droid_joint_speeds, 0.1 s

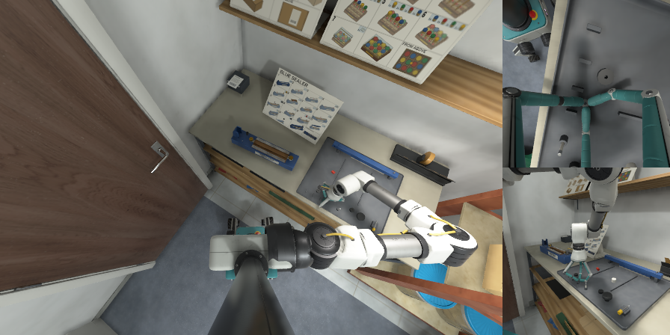R joints 67 95 -104 115 -107 55 -107, 264 -441 -17, 0 0 -100, 66 -75 0, 9, tips 0 -11 167, 9 5 168, -9 5 168. Torso joints 405. Base. Camera 39 -11 1104, 36 0 -93, -3 -100 0

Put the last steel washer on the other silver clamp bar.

[0.00, 0.00, 0.00, 0.00, 0.00, 0.00, 0.00, 0.96, 0.000, 0.000, 0.000, 0.017, 0.015, 0.003, -0.018, 0.012, 0.002, 0.000, 0.000, 0.000, 0.00]
